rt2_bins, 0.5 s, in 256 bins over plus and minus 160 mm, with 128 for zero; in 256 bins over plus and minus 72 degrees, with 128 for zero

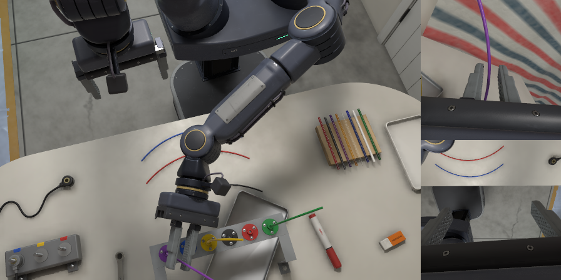R 350 -352 371, 0 0 -100, 0 -100 0, 110. L 655 -370 225, 87 -48 -12, -35 -76 54, 20. Camera 698 -320 941, -33 11 -94, 32 95 -1

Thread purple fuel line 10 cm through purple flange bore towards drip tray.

0 128 128 128 128 128 128 0 128 128 128 128 128 128 255
